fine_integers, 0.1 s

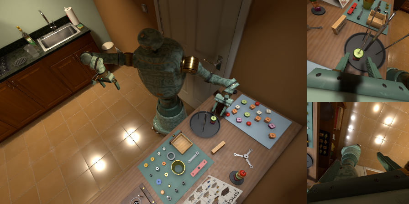R 365 -240 1241, 0 0 -100, 0 -100 0, 110. L 243 471 976, 65 -25 -72, -36 -93 0, 49. Base. Camera 885 408 1980, -50 -34 -80, -33 93 -19
36458,-24005,124087,-31405,12,70,11000,24321,47060,97572,27459,-5093,11083,4933,0,0,0

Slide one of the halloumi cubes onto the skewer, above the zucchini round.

36481,-24000,124078,-31406,11,69,11000,23395,48817,98636,28279,-3058,11276,4633,5,-1,-4
